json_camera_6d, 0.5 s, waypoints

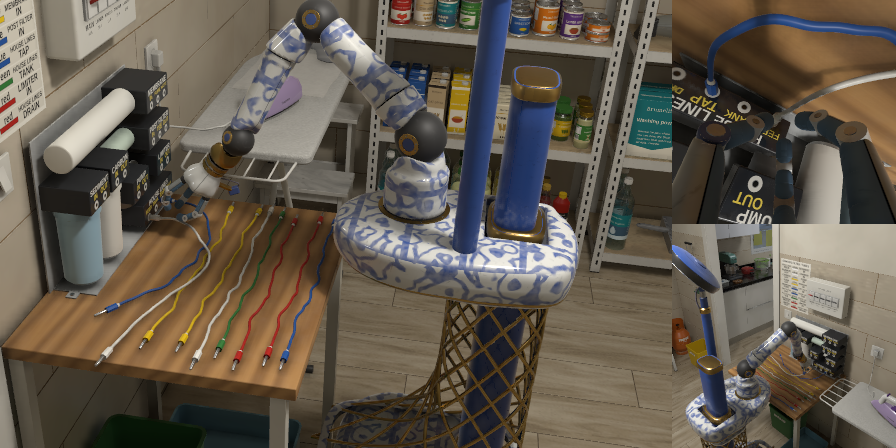R -384 -38 2120, -64 61 46, -16 48 -86, 25, tips 0 -20 147, 18 10 147, -18 10 147. Base. Camera 1075, 4 -88 -48
{"arm": {"position": [-0.384, -0.038, 2.120], "rotation": [0.749, 0.629, 0.209, -0.163, 0.480, -0.862], "gripper": 0.025, "thumb": [0.000, -0.020, 0.147], "index": [0.018, 0.010, 0.147], "middle": [-0.018, 0.010, 0.147]}, "base": [0.000, 0.000, 0.000]}

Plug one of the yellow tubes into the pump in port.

{"arm": {"position": [-0.346, -0.060, 2.120], "rotation": [0.742, 0.670, 0.001, -0.353, 0.392, -0.850], "gripper": 0.024, "thumb": [0.000, -0.021, 0.147], "index": [0.017, 0.010, 0.147], "middle": [-0.018, 0.010, 0.147]}, "base": [0.000, 0.000, 0.000]}
